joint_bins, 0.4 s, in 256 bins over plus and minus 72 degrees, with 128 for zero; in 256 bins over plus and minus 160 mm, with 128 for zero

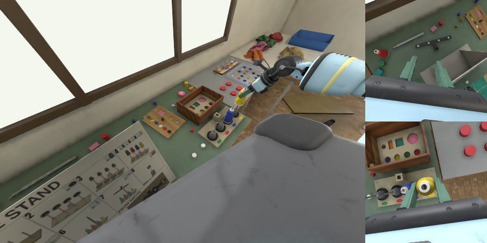R joints 95 97 -83 99 -82 53 -16, 444 -575 968, 47 13 -87, 27 -96 0, 39. L joints 122 86 -77 130 -85 79 21, 416 345 1124, 46 -21 -86, -43 -90 0, 42. Torso joints 452. Base. Head -30 50. Camera 153 -39 1362, 56 -32 -77, -50 -87 0

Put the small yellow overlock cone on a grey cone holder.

120 124 121 125 128 113 126 1 128 128 128 128 128 128 128 98 128 128 128 128 128 128
